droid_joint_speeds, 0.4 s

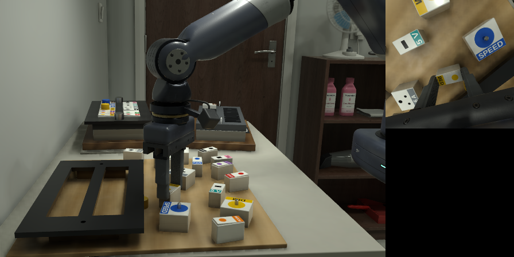R joints -15 63 56 0 62 -136, 629 158 42, 0 0 -100, 48 88 0, 44. Torso joints 504. Base. Camera 664 823 308, -11 -97 -23, -99 10 2

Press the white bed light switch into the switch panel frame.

[0.00, -0.05, 0.00, 0.00, 0.06, 0.00, 0.69, 0.000, 0.000, 0.000, 0.000]
